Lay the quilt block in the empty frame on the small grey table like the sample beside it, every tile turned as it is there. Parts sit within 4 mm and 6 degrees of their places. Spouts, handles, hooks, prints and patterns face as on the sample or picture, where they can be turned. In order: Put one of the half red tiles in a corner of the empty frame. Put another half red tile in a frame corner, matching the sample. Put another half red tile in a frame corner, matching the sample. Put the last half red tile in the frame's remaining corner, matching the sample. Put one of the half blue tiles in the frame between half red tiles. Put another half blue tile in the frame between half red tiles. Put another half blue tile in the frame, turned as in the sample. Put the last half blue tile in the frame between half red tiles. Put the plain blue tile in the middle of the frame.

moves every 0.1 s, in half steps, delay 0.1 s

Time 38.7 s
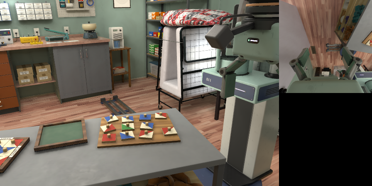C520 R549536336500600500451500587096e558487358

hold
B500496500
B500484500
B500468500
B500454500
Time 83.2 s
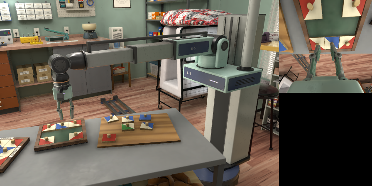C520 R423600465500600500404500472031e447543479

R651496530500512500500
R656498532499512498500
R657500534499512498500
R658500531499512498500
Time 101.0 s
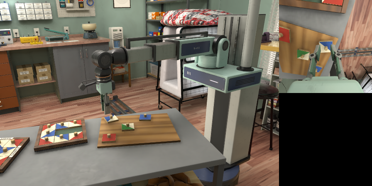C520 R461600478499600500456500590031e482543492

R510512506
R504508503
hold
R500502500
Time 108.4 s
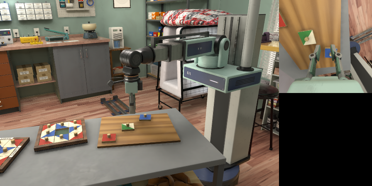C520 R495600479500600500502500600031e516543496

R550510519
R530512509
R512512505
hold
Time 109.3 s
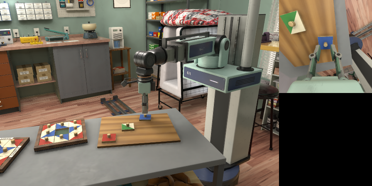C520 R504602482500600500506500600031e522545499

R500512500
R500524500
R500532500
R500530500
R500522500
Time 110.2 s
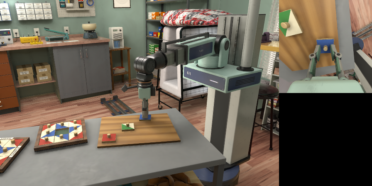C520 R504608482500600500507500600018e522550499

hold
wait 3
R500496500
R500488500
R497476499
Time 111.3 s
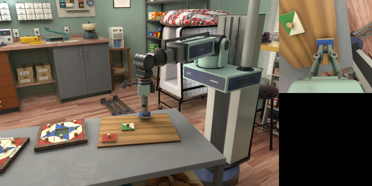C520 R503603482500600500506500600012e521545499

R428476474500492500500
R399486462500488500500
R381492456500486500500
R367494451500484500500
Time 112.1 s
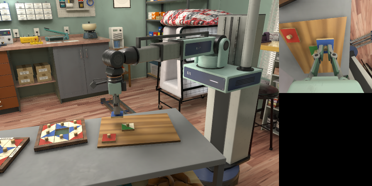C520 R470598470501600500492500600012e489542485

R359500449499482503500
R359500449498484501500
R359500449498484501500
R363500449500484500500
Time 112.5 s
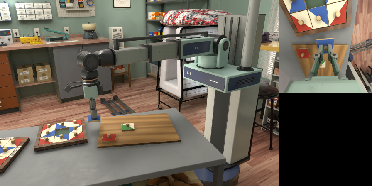C520 R444598460500600500481500598012e461542474

R372502453500484500500
R394504460500486500500
R417508471500490500500
R448512482
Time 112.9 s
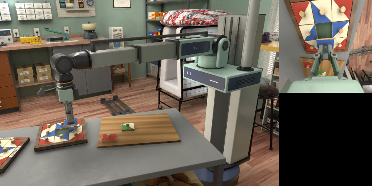C520 R423599452501600500472500596012e442542466

R472514490
R488514495499498503500
hold
R500506500
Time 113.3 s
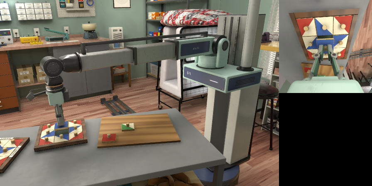C520 R418601450500600500471500596012e438544464

R500502500500500500500
hold
hold
R500510500
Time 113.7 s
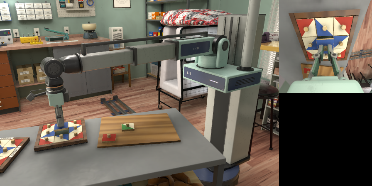C520 R418601450500600500470500595012e438544464

R500520500
R500528500
R500528500
R500524500
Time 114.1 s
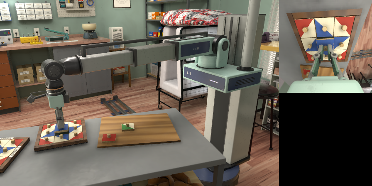C520 R418605450500600500470500595012e438548464

R500518500
R500512500
R500508500
hold
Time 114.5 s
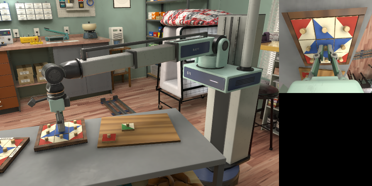C520 R418607450500600500470500596012e438550464

hold
hold
R500500500500500500519
R500498500
R500496500
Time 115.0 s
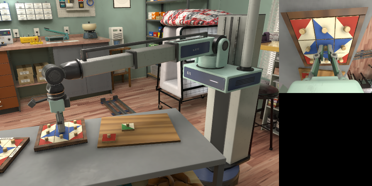C520 R418608450500600500470500595013e438550464

R500492500
R500482500
R503468501
R511444503
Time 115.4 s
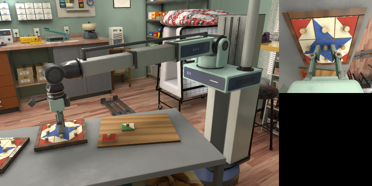C520 R418606450500600500470500596031e438548464

R522422507500500500540
R543404514500500500540
R559394519500500500540
R570396522500500500540
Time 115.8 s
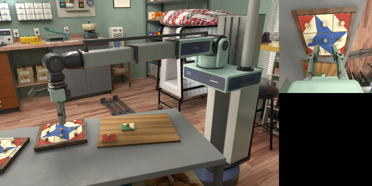C520 R421595451500600500470500595049e441539466

R567408522500500500524
R557430518
R543450514
R527470509
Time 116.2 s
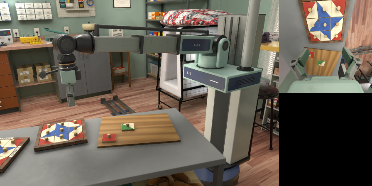C520 R433578455499600500470500596096e454523470

R513484504
hold
hold
hold
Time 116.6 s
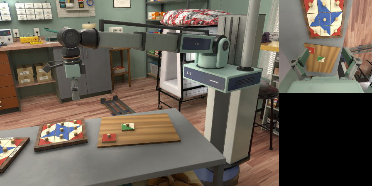C520 R435575456500600500470500596096e456522471

hold
hold
hold
hold
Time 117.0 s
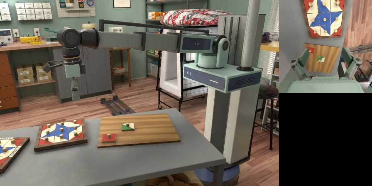C520 R435575456500600500470500595096e456522471

hold
hold
hold
hold
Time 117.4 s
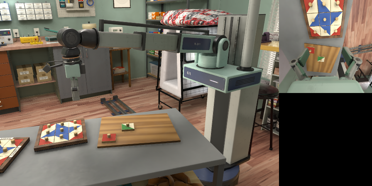C520 R435575456500600500470500595096e456522471

done
